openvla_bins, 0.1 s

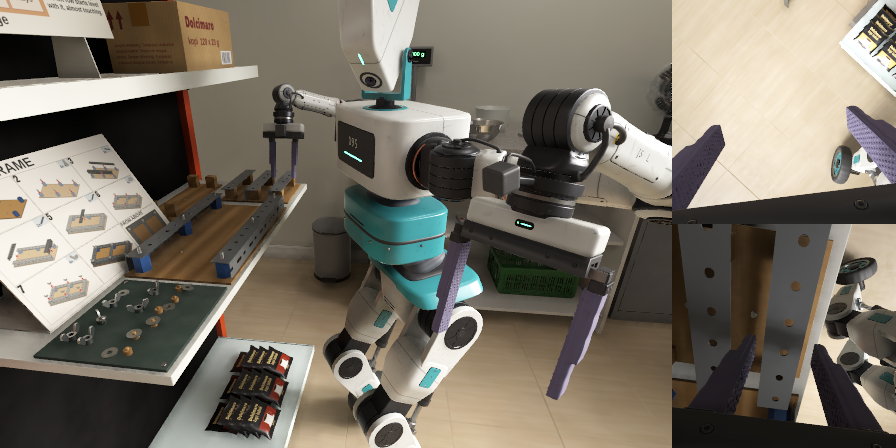R -176 -167 1301, -2 99 16, 99 5 -14, 58. L 181 145 445, -18 96 23, -67 -29 68, 128. Base. Camera 435, -1 -92 -40

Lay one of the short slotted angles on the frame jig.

128 133 130 128 128 128 110 128 128 128 128 128 128 255 128 128 128
